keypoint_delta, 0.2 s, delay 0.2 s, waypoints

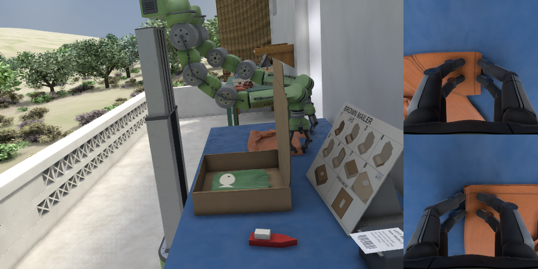R 383 527 1492, 0 100 0, -99 0 12, 19, tips 19 -17 147, 18 18 146, -18 18 146, -18 -18 147. L 495 527 1761, 0 100 0, 76 0 -65, 21, tips 18 18 146, 18 -18 147, -18 -19 146, -18 18 146. Base. Camera 544, -3 26 96, 99 12 0

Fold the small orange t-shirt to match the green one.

R495501501486500501511500498t500508500i500494501m500494501r500508500 L494502504491500510511500493t500493500i500507500m500506500r500494500 B500500500
